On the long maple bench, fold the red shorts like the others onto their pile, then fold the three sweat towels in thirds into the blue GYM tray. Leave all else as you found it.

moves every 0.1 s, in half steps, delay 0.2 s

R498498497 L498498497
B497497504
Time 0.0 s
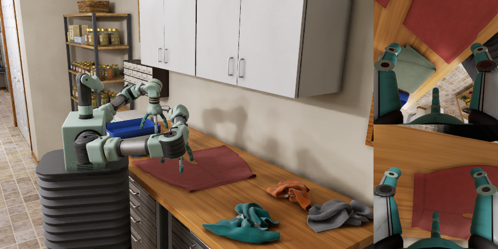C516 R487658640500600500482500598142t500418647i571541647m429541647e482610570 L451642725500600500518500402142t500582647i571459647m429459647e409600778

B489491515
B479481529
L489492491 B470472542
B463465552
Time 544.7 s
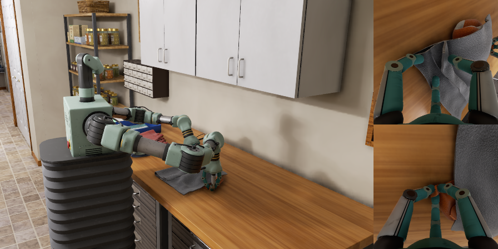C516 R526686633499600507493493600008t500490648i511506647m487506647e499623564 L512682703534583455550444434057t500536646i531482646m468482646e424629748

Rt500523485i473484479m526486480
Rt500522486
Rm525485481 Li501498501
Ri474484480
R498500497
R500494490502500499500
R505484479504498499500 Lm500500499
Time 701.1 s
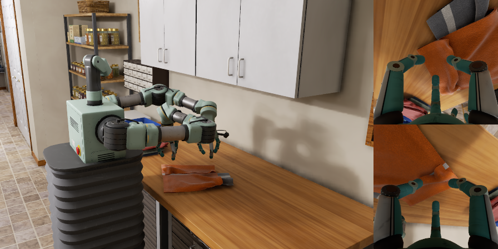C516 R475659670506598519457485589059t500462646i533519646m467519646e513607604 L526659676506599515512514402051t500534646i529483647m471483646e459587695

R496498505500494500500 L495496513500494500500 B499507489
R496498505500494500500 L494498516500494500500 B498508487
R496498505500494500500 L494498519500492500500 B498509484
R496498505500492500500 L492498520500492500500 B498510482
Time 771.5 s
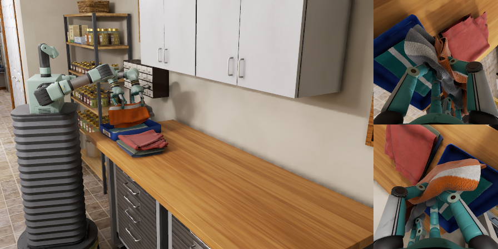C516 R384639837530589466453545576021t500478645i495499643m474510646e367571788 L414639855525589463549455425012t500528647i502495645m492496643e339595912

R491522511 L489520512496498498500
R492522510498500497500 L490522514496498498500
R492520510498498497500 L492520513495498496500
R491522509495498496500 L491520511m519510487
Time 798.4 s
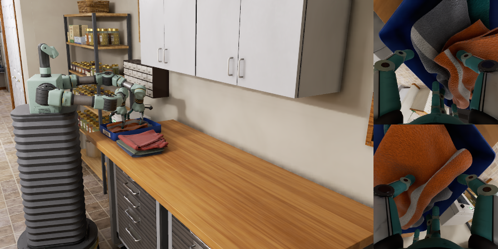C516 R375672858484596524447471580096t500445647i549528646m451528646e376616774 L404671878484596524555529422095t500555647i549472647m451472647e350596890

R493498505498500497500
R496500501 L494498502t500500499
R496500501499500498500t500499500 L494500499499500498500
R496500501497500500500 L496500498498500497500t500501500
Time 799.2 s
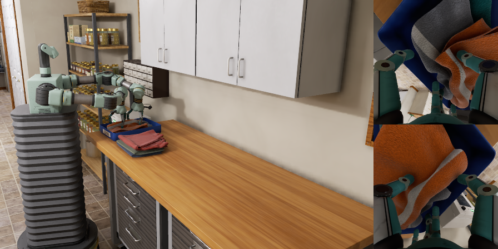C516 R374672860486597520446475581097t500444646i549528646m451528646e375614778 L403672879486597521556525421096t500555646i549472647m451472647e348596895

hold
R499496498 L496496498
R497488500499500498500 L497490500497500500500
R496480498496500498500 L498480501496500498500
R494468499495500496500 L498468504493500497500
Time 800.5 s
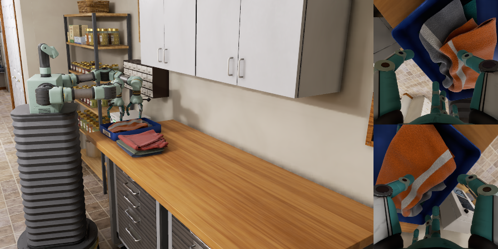C516 R372660861496600506445493583097t500444646i549528646m451528646e373601786 L402660882495600506557507418096t500556646i549472647m451472647e342590906

R482472513484500487500 L485472520484500487500
R480474517485500489500 L484474523483500490500
R480476517485500489500 L484476523483500490500
R482482513486500490500 L487482519486500490500
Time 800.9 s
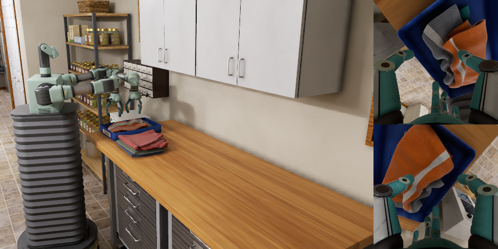C516 R369655864504600495445506583097t500444646i549528646m451528646e369593795 L400655886504600495557494418096t500556646i549472647m451472647e334590916

R485488510488500494500 L488486514490500492500
R491492504 L492492506
hold
hold
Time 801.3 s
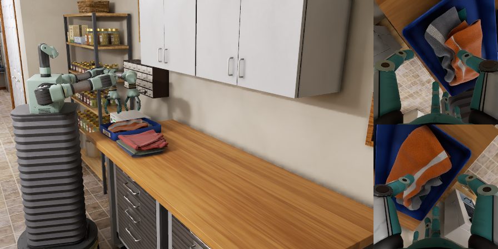C516 R367652867509599487445516582097t500444646i549528646m451528646e363588804 L399652889509599487556484419096t500556646i549472647m451472647e328591924

L499496496500500500500
hold
Rt500504500i496498500m504498500 Lt500496500i497502500m503502500
R497500500t500512500i489494500m511494500 L496500498499500498500t500488500i490506500m510506500
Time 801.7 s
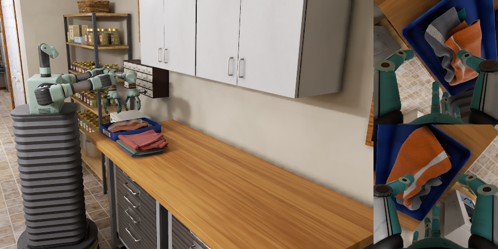C516 R366652867509599486445517582097t500444646i549528646m451528646e362587805 L399652890509599486556483419096t500556646i549472647m451472647e327591924

R499504498i489494500m511494500 L498504497498500497500m510506500
R502510499t500510500i489494500m511494500 L499508496495500496500t500490500i490506500m510506500
R503512498t500511500i490494500m510494500 L501510494495500496500t500489500i490506500m510506500
R504514499t500511500i490494500m510494500 L500512493495500496500t500489500i490506500m510506500
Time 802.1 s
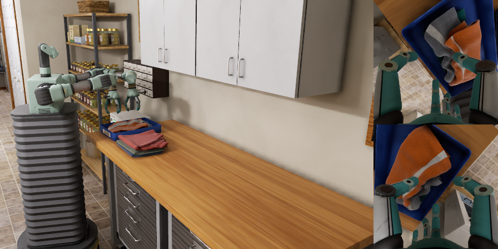C516 R366653867509599486445517582076t500454646i540523646m460523646e362588805 L399653890511598485556481419077t500546646i541476647m460477647e327592925

R503514500502500499500t500505500i497498500m503498500 L500512493494502495500t500495499i493504498m507504498
R503514500t500506499i492495498m508495498 L498512494492502496500t500498500i497501500m502501500
R502514499503500500500t500503500i498499500m502498500 L498512494492502496500t500495499i493504498m506503498
R502514499t500505499i493496499m507496499 L498512494494500495500t500486497i484509495m515509495
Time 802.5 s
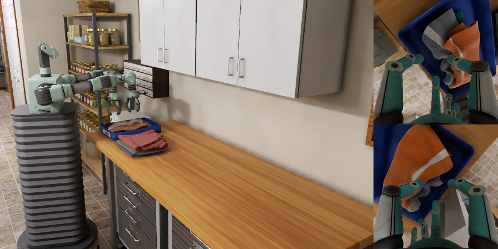C516 R367656868509599486445517582056t500464646i531518646m469518647e362590805 L399655889513597481555478420056t500536646i532482647m469482646e326594926

R503514498t500513497i485491495m516491495 L499512496494500495500t500499500i497502500m502501500
R502514499t500502500i497498500m503498500 L499512496495500496500i504498502m497498502
R502514499t500509498i490494497m511494497 L499512496494500495500t500507502
R500514500503500500500t500494502i508505503m492505503 L498514494494500495500i505497501
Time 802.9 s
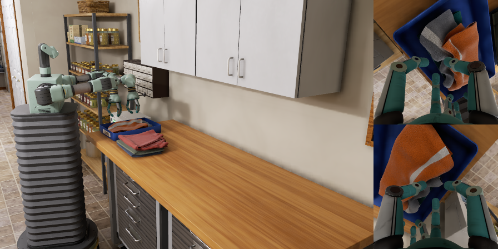C516 R368659868509599487445516582034t500473645i521512644m479512644e362592805 L399658888516596476554471421038t500529645i522487644m477487644e324598928

R500514497 L497514495494502495500
R500514497 L499514496494502495500
R500514497 L499514496494502495500
R500514497 L499514496493500497500
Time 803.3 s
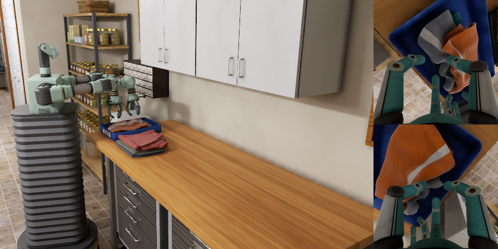C516 R369662868508599488445515582042t500470646i525514646m475514646e363595805 L400661888519594472552467422051t500534646i529483646m471483647e323601929

R498514497 L498514497495500496500
R498516497 L498514497496500498500
R498516497e498524501 L497514495
R500514497 L497514495499500498500
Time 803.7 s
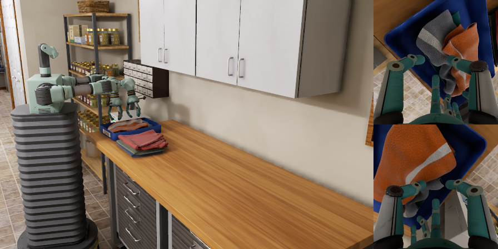C516 R369666869508599488445515582046t500469646i527516646m473516646e363597805 L400665888521593469551462423051t500534646i529483646m471483647e321604930

R500514497 L499516496499500498500
R499514496 L500516497
R498514497 L498516497497500500500
R498514497 L498516497
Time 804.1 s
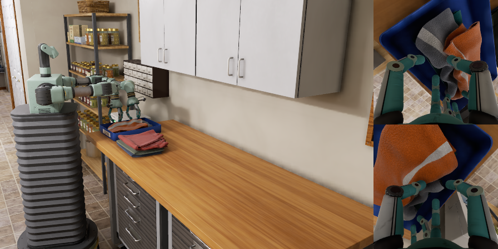C516 R370669869508599488445515582047t500469646i527516646m473516646e363600805 L400668887522592468551461423051t500534646i529483646m471483647e321607930

R498514497 L498514497499500498500
R498512497 L498512497499500498500
R498508497 L498508497499500498500
L498504497
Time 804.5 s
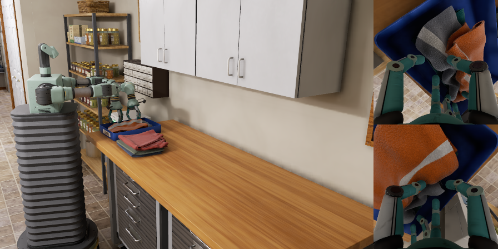C516 R370672869508599488445515582047t500469646i527516646m473516646e363602806 L400672887522592466551460424051t500534646i529483646m471483647e321609930

hold
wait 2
R498500494 L498498497
R498502494 L498502497
R498506494501500502500 L499504496503500500500
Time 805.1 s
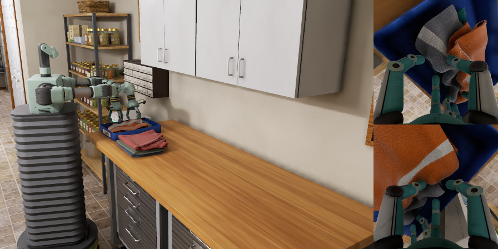C516 R370673869508599488445515582047t500469646i527516646m473516646e363603806 L400673887522591466550459424051t500534646i529483646m471483647e320610930

R499508496 L499506496504500502500
R501510494 L498506494504500502500
R500510493 L498508494504500502500
R498508494 L498506494
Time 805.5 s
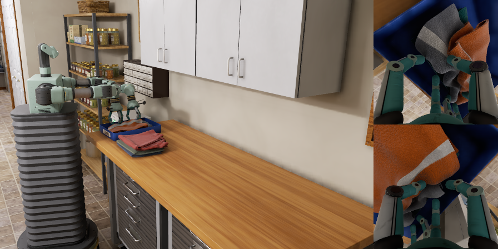C516 R370675868508599488445514582046t500469646i527516646m473516646e363604805 L400674887522592467551460424051t500534646i529483646m471483647e321610930

R498506494 L499504496503500500500
hold
Rt500499501
Rt500498501
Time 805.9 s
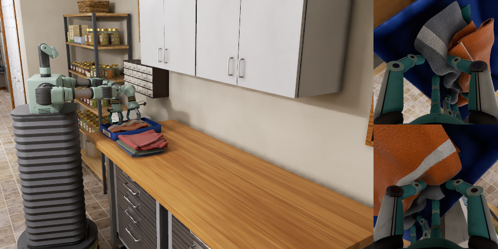C516 R370676868508599488445514582046t500469646i527516646m473516646e363606805 L401676886521593468551462423051t500534646i529483646m471483647e322611929

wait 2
Rt500501500i499500500m501499500 Lt500499500i499501500m502501500
R499500496t500505500i496498500m504498500 L499498496t500496500i496502500m504503500
L500500493t500496500
R500500493t500505500m504498500 L500500493t500496500i496502500m504503500
R498500494t500505500i497498500m504498500 L500500493t500496500i496502500m505502500
R499500496t500505500i497498500m504497500 L500500493t500496500i496502500m505502500
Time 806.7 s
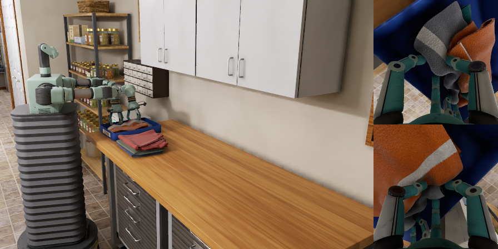C516 R370677868508599488445514582040t500472647i525515646m476514646e363606805 L401676886521593469551462423045t500531646i527484646m474485647e322611928

R499500496t500505500i497498500m504497500 Lt500496500i496502500m505502500
R499500496t500505500i497498500m504497500 L501498494t500496500i496503500m505503500
Rt500505500i497498501m504497500 L499498496t500496500i496503500m504503500
Rt500505500i497498501m505497500 L499498496t500496500i496503500m505503500
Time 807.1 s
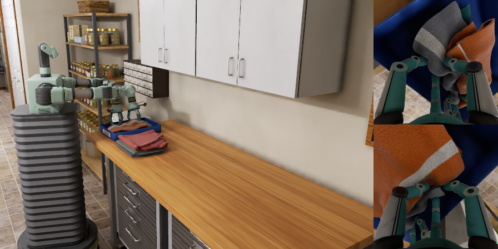C516 R371677867508599488445514582032t500477647i522513646m479512647e363606804 L401677885521593469551462423035t500526646i523487646m479487647e323611928

Rt500506499i496498500m505497499 Lt500496500i496502500m505503500
Rt500506499i495497499m506497499 L498498497t500495500i496502500m505503500
Rt500506499i495497499m506496499 Lt500495500i496502500m505504499
Rt500506499i495497499 Lt500495500i496503500m505504500
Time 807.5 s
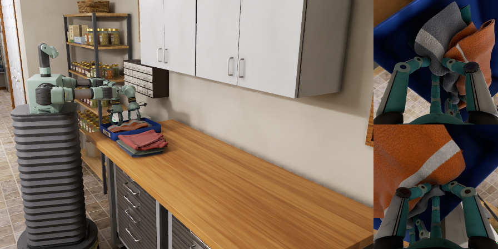C516 R371677867508599488445514582025t500481647i519511647m482511647e363606804 L402677885521593469551462423026t500523647i519489647m483490647e323611928

Rt500501500i495497500m502498499 Lt500495500i496503500m505503500
Rt500499500i496497500 Lt500494500i495503500m505503500
Ri496497500 Lt500494499i494503499m506504499
Ri495497500 Lt500493499i494503499m506504499
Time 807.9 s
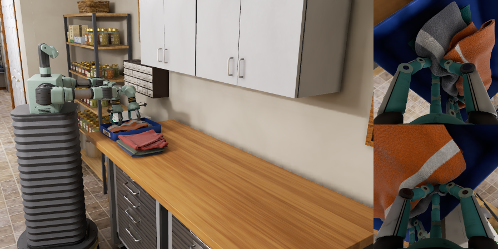C516 R371677867508599488445514582015t500486647i514509647m486508647e363606804 L401677885521593469551462423017t500518647i515491647m488493647e323611928

Ri495497500 Lt500492499i493504499m507505499
Ri494496499 Lt500497499i493504499m503502498
Ri493496499 Lt500491496i490505495m511507494
Ri493496499 Lt500482491i479511487m522514486
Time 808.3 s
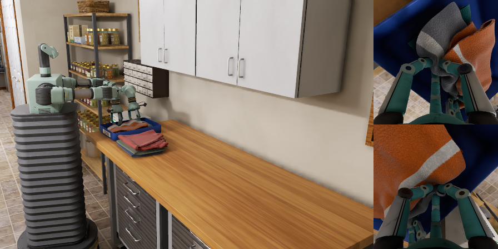C516 R371677867508599488445514582014t500484647i511506648m485509647e363606804 L401677885521593469551462423013t500515648i514493648m490493649e323611928

Ri494496499 Lt500475486i471516478m530518477
Ri493496499 Lt500474485i469516477m531519475
Rt500505498i492495495m507497497 Lm530519476
Rt500513494i483490487m517491491
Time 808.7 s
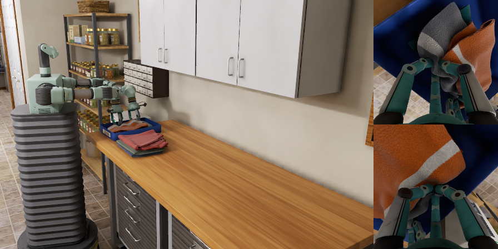C516 R371677867508599488445514582011t500485647i506503648m484508647e363606804 L401677885521593469551462423008t500514648i512495648m492494648e323611928

Rt500521489i475486478m526486483
Rt500519489i474486477m526487482
hold
Rm525488483
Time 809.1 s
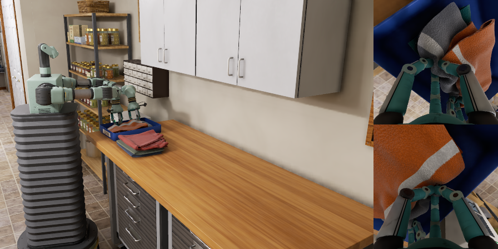C516 R371677867508599488445514582002t500491644i503500646m487505645e363606804 L401677885521593469551462423008t500513648i512495648m493494648e323611928

hold
L498496497
R498496497 L498494497
R498492497 L498490497
R496488498502502499500 L496488498
R495486496 L496486501
R493486497 L496484501
R492486499 L494484502
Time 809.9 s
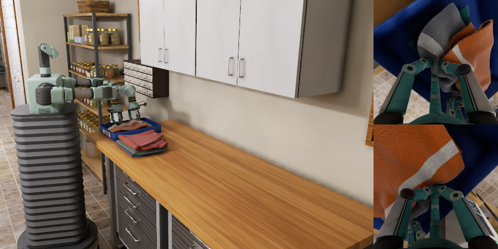C516 R370677867508599489445514583001t500491644i503500646m487505645e364606804 L401676885521593469551462423008t500513648i512495648m493494648e323611928

R492486499 L494484502
R491486497 L494486502
R491488497 L495486503
R489488495 L495486503
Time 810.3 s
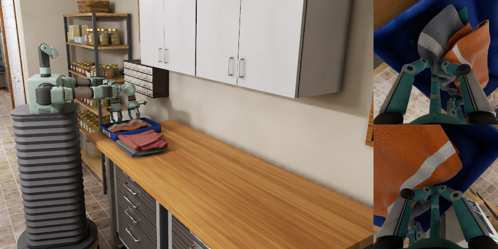C516 R370675867508599489446514583001t500491644i503500646m487505645e364604804 L401674886521593469551462423008t500513648i512495648m493494648e322610929

R488488496 L493486505
R488488496 L493488505
R488490496 L493490505
R487492495 L495490503
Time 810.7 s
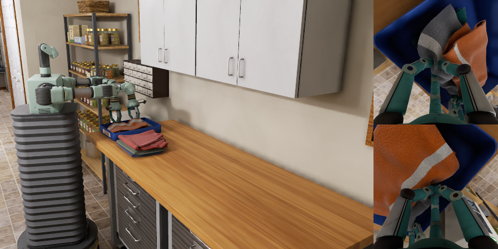C516 R368673867508599489446514583001t500491644i503500646m488505645e364603804 L400672887521593469551462423008t500513648i512495648m493494648e322609929

R487492495 L495490503
R484494494 L493492505
R484494494 L493492505
R484494494 L493494505
